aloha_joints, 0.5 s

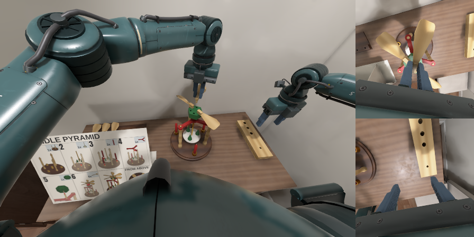R joints 92 84 -97 109 -92 86 26, 381 -429 223, 0 -1 -100, -2 -100 1, 70. L joints 106 -16 -103 50 113 -86 36, 485 -139 317, 2 -1 -100, -46 -89 0, 12. Torso joints 439. Base. Head -7 48. Camera 107 -11 606, 66 -8 -74, -12 -99 0
[1.859, -0.278, -1.804, 0.877, 1.973, -1.497, 0.628, 0.11, 1.608, 1.470, -1.686, 1.908, -1.603, 1.498, 0.455, 0.64, 0.439, 0.000, 0.000, 0.000, -0.122, 0.837]

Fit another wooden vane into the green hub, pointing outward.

[1.814, -0.295, -1.817, 0.869, 1.943, -1.463, 0.629, 0.06, 1.608, 1.471, -1.686, 1.908, -1.602, 1.498, 0.454, 0.64, 0.439, 0.000, 0.000, 0.000, -0.122, 0.837]
